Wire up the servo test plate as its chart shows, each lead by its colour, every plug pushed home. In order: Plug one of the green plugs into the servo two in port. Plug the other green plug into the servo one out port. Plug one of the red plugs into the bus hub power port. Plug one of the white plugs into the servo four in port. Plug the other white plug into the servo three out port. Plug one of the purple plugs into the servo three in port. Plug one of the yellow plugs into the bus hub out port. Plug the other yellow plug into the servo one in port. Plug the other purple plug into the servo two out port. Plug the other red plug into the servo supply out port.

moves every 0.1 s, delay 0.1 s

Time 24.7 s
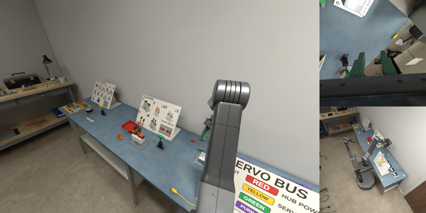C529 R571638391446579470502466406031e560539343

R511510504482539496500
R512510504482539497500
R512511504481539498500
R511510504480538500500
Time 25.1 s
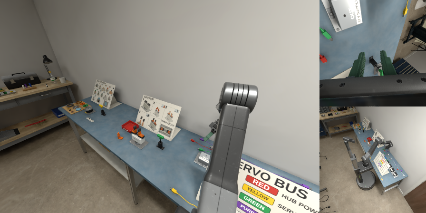C529 R576643393436576484449444435031e567541343

R511510505480538501500
R512510505479538502500
R512510504478537504500
R512510504478536506500
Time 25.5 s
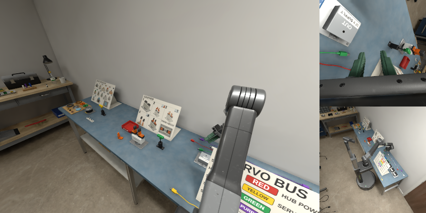C529 R581648396430571500429430493031e574544343

R512509504477536507500
R512510505476536508500
R511510505476535509500
R511509505477534511500
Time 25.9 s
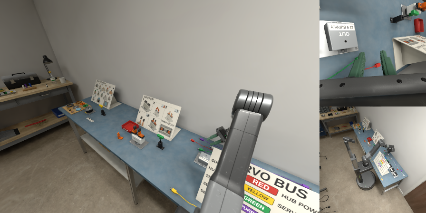C529 R587652398426566515451432554031e581548342

R511509504476534512500
R511509504475533514500
R509508504475532516500
R509508504475531516500
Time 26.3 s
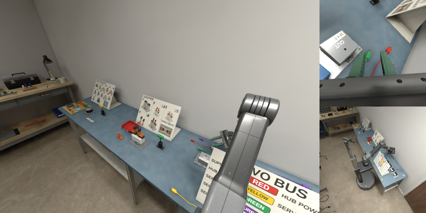C529 R592657401425558532508460591031e589553341

R506506503477528516500
R503505502479524516500
R500503501485517513500
R499501501491510508500
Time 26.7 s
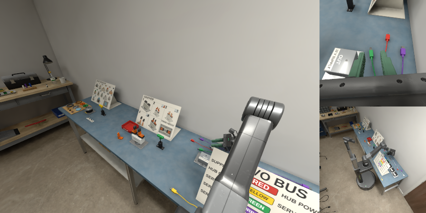C529 R594660402426553541544493589031e592555340

R499500500496505503500
hold
R499499499500500500500
hold
R498500500500499499497
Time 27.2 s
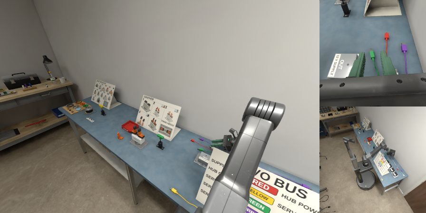C529 R594660403426551543550500586031e593555340

R494503502499497497500
R487508505497495494500
R477517510494492488500
R471523512493489484500
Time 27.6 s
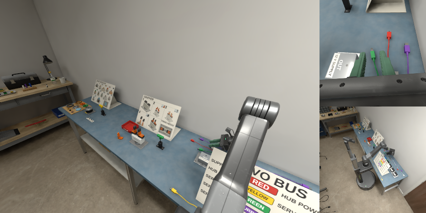C529 R588664405428561535543500590028e587555345

R477523509495491488500
R489520504497496494500
R496518500
R496517500
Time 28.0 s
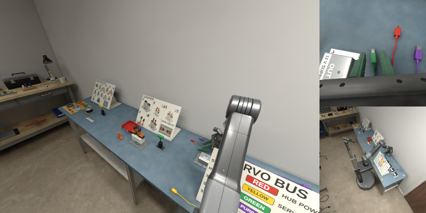C529 R582673408433570525535500593028e582557350

R496515500
R497513500
R497511500
R497510500
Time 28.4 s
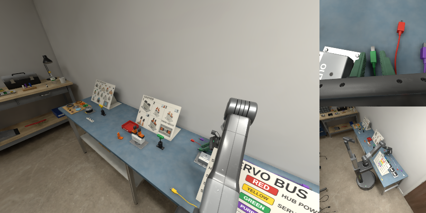C529 R581680408433570525536500593028e582562353

R498508500
R499504500
hold
hold
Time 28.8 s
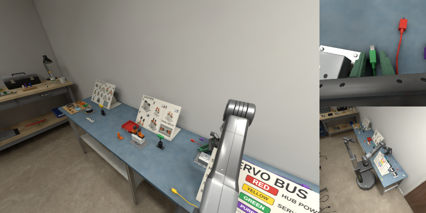C529 R580683409433570525536500593028e583564354

R500499499500500500472
hold
hold
hold
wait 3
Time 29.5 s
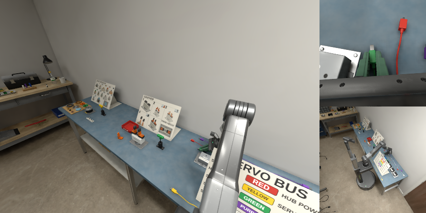C529 R580683408433570525536500593012e583564354

hold
R502493499
R505486498502498499500
R510475495511488495500
R517466493521477491500
R526462491526472487500
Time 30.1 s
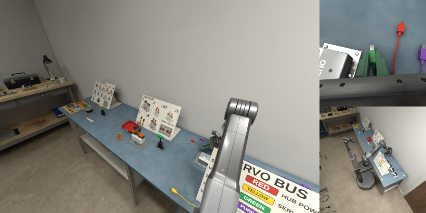C529 R584675407434571525523487596012e583558349

R534464489528471485500
R541466486529472484500
R546469483528473483500
R550473480528474483500
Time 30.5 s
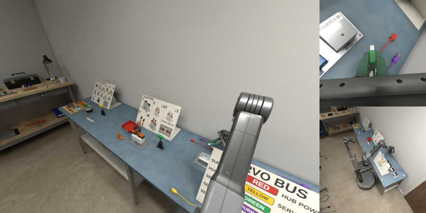C529 R598661403439574528481452585012e585550342

R553477477528476482500
R554482475528478481500
R553486473527479480500
R552491468525480479500
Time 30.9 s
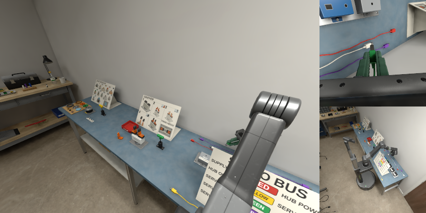C529 R621651393448575540439434544012e592546330

R549495463523480479500
R542499456519479480500
R534504450516477482500
R524509446514475484500
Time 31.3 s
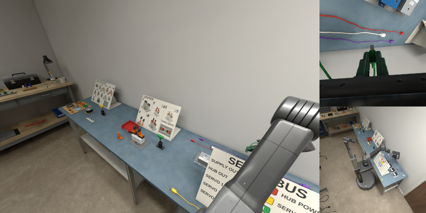C529 R642649377457574551413450500012e601545318

R517514443513474486500
R511519442513473488500
R507522444513471489500
R502525454514470489500
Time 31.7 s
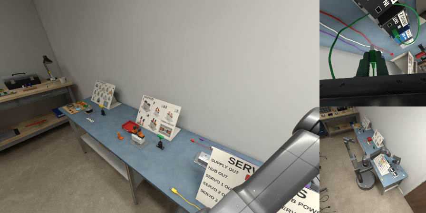C529 R651655352453573549414474456012e610549307

R500524468514471490500
R498518483511479493500
R498511494507487496500
R498504499503494498500
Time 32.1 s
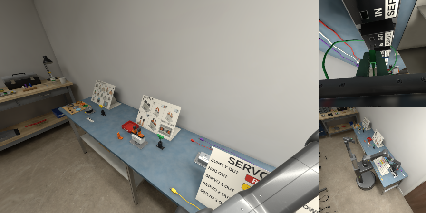C529 R652665337444571543437497423012e618557303

hold
hold
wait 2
R498499501
hold
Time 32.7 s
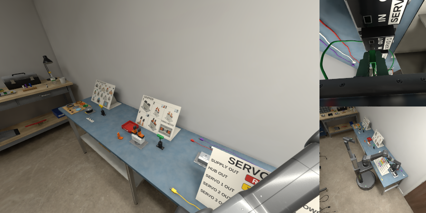C529 R652666337443571542441500419012e619558304

hold
hold
R499502500
R499504500
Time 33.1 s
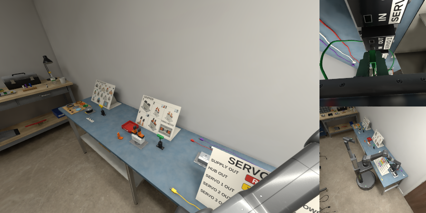C529 R652666337443571542441500420012e619559304

R499504500
R498503500
R498503500
R499503500
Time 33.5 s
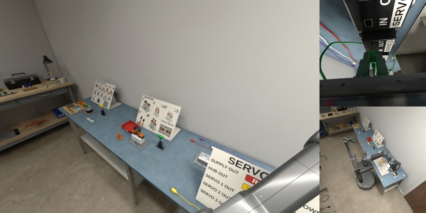C529 R652668337443571542441500420012e620560304

R499504500
R499504500
hold
hold
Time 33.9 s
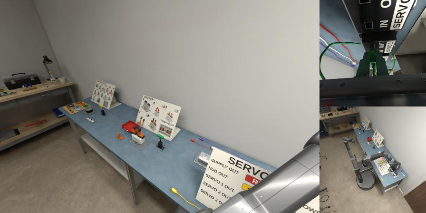C529 R652669337443570542441500419012e621561304

R498500500
R498497500
R497496500
R496496500
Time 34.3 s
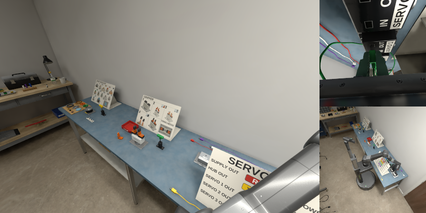C529 R652668337443571542441500420012e620560304

R497498500
R499500500
R499502500
R499504500
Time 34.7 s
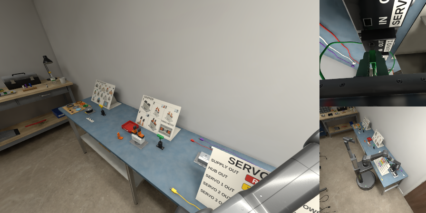C529 R651668337443571542441500419012e619559304

R499505500
R499505500
hold
hold
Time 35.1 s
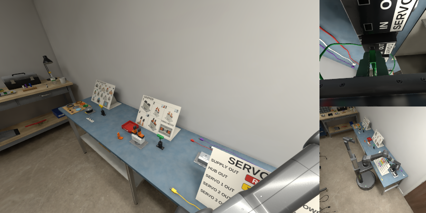C529 R652670337443571542441500419012e620561305

hold
R498500500
R498501500
R498505500
R498509501499500499500
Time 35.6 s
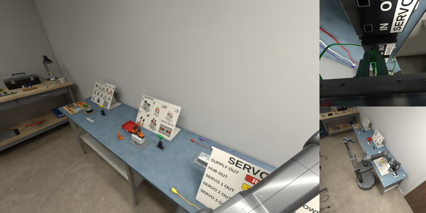C529 R652671337443571542441500419012e620561305

R497510501498500498500
R497510501
hold
R497508501
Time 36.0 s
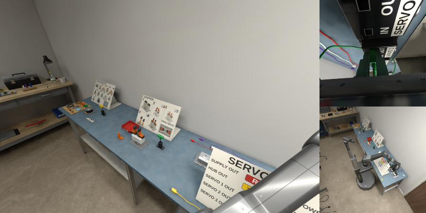C529 R652672338444571542441500419012e621562305

hold
hold
R497503501
R498499500498500498513
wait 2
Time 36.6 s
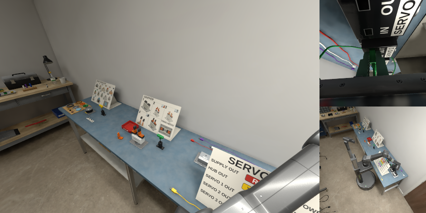C529 R651672337444572541441500419012e620561305

R498499500
hold
hold
hold
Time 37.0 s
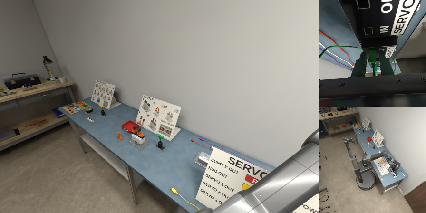C529 R651672337445573540441500419025e620561305

hold
R500493499
R502486498
R503482497
R504481496499500499500
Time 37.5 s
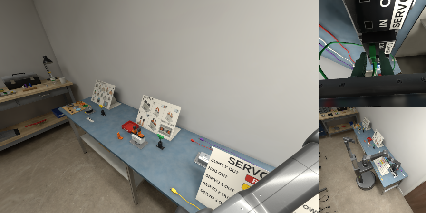C529 R652668337445573540441500419025e619559305

R510482493490501495500
R517484490480502490503
R523488490476503486500
R527494492475504482500
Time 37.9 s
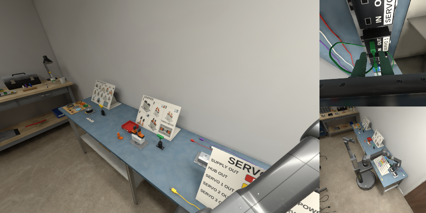C529 R658661333454585526439490422025e614553306

R526497497475503480500
R522498502475502479500
R520498506476501478500
R520497509478500476500
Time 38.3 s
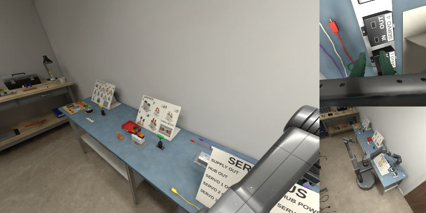C529 R670660332482598492431481430028e608550314

R520497510481499474500
R521496512483497473500
R521497513485494473500
R520499513487492474500
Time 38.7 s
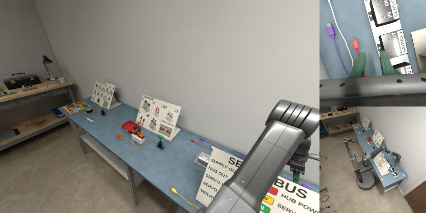C529 R680658337519592465427490433028e602550324

R516502510488490477500
R511505507490489481500
R506505504493491488500
R502504501496494493500
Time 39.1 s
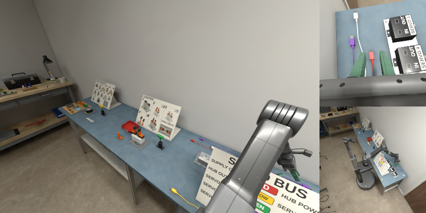C529 R687660341552573456436499423028e600554331

R500502499498497497500
hold
hold
R504507497
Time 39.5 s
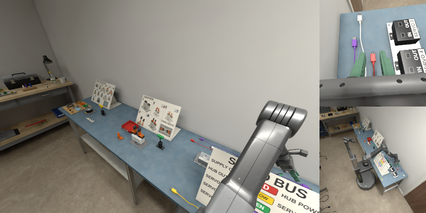C529 R687660341555571456438499421028e600555331

R509515494
R509520493500501500500
R505522495
R503524497500501499500
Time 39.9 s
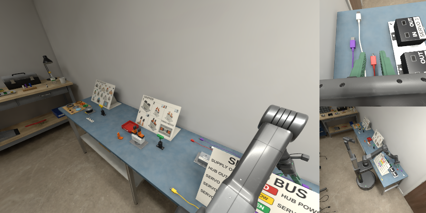C529 R690667339555571456438499422028e604559332

R502524498
R501523498
R500520499
R499515499
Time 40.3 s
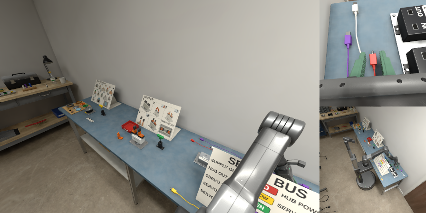C529 R691678338555570455437500422028e608567333

R498509500
R498504500
hold
hold
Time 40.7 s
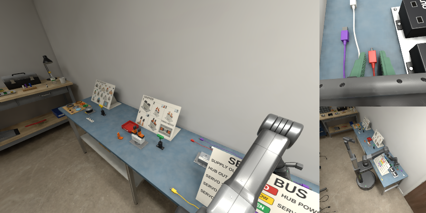C529 R691682338555570455437500422028e610570334

hold
R499499500500500500472
hold
hold
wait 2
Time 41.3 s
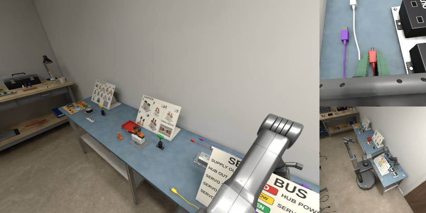C529 R691682338555571455437500422015e610571334

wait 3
R498493501
R496486502502502499500
R494479505511512497500
R494474509521522495500
R494469517526528492500
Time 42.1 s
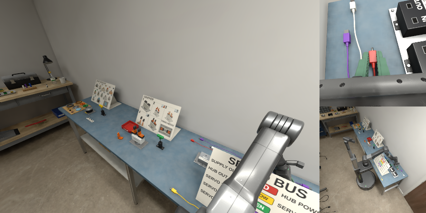C529 R690675340552574457428511431015e606564333

R493465524527531490500
R489463532526532489500
R484462538524532488500
R473466540521530487500
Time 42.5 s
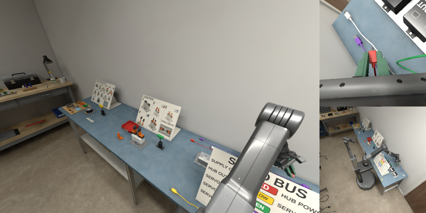C529 R686660352546582466411543482015e598554334

R463473540518526486500
R455482536514521485500
R450488532511516485500
R447492531512512485500
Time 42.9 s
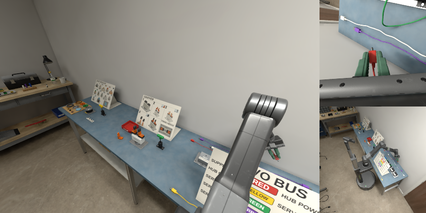C529 R672651367551580469422559523015e587549338

R447494530514510486500
R446495528516509487500
R445496526519508488500
R442500521521509490500
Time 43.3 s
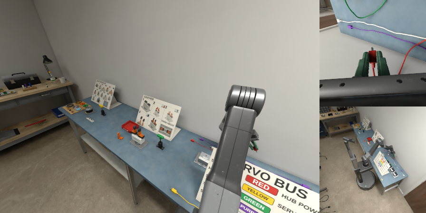C529 R649648381564573475442567547015e571543343

R440504513523511492500
R441510501523514494500
R443516491524517495500
R447522481524520496500
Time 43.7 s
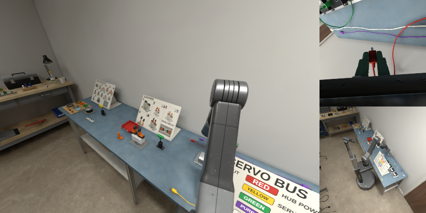C529 R623650388571569487462553576015e557538344

R452526474525521498500
R463528474526523499500
R475527478525523499500
R487520487519518500500
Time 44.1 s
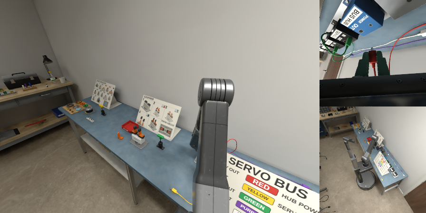C529 R602660379572569492492520598015e548538346

R496511495512511500500
R500505498505505500500
hold
hold
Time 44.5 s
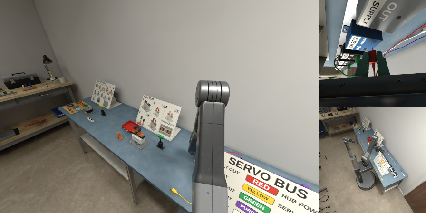C529 R598667376571570492510500599015e547541349

hold
hold
hold
R501499498
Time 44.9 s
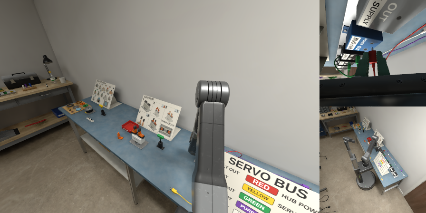C529 R599667376571570492510501599015e547541349

R502499497501500500500
R501499498
hold
hold
